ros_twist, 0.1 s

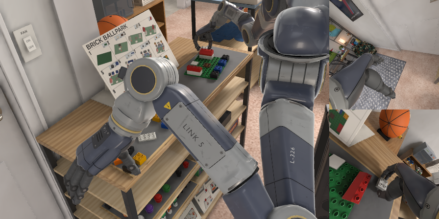R 417 -695 28, -1 0 -100, 97 -22 -1, 39, tips 15 19 124, 24 72 125, 6 73 125, -10 40 66, -22 39 60. L 402 410 296, 0 0 -100, -82 -57 0, 96, tips 15 12 123, 21 -106 124, 4 -106 125, -13 -107 122, -28 -104 102. Base. Camera 144 747 755, 27 -75 -60, -96 -28 -9

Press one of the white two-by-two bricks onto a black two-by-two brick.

right_twist: {linear: {x: 0.000, y: 0.000, z: 0.000}, angular: {x: 0.00, y: 0.00, z: 0.00}}
right_gripper: {position: 0.031}
right_thumb: {thumb_x: 0.000, thumb_y: 0.012, thumb_z: 0.000}
right_index: {index_x: 0.000, index_y: -0.015, index_z: 0.000}
right_middle: {middle_x: 0.000, middle_y: -0.014, middle_z: 0.000}
right_ring: {ring_x: 0.000, ring_y: 0.000, ring_z: 0.000}
right_little: {little_x: 0.000, little_y: 0.000, little_z: 0.000}
left_twist: {linear: {x: 0.000, y: 0.000, z: 0.000}, angular: {x: 0.00, y: 0.00, z: 0.00}}
left_gripper: {position: 0.096}
left_thumb: {thumb_x: 0.000, thumb_y: 0.000, thumb_z: 0.000}
left_index: {index_x: 0.000, index_y: 0.000, index_z: 0.000}
left_middle: {middle_x: 0.000, middle_y: 0.000, middle_z: 0.000}
left_ring: {ring_x: 0.000, ring_y: 0.000, ring_z: 0.000}
left_little: {little_x: 0.000, little_y: 0.000, little_z: 0.000}
cmd_vel: {linear: {x: 0.000, y: 0.000}, angular: {z: 0.00}}
